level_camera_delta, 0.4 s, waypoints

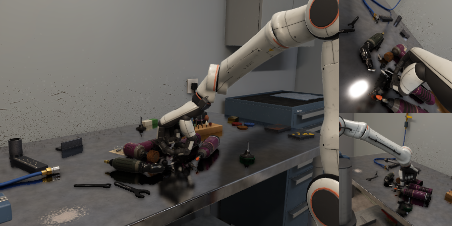R 19 333 969, 1 100 2, -93 0 37, 0, tips 25 54 154, 27 75 156, 10 64 89, -14 60 80, -31 60 72. Camera 347, 0 19 98, 100 -1 0

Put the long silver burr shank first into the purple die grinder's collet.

R500499501495502502501t501505498i501495497m500500500r500500500l501500500
